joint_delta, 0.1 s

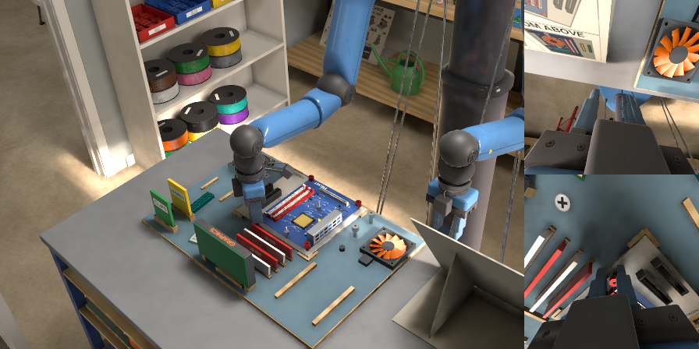R joints -2 12 89 0 -101 37, 509 -203 45, 0 0 -100, -57 -82 0, 18. L joints -6 -22 130 0 -108 7, 291 192 85, 0 0 -100, 1 -100 0, 38. Torso joints 790. Base. Camera 1230 687 1088, -50 -59 -63, -71 70 -9

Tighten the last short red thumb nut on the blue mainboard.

R492487517500495508499 L503500500501501497500 B500500500
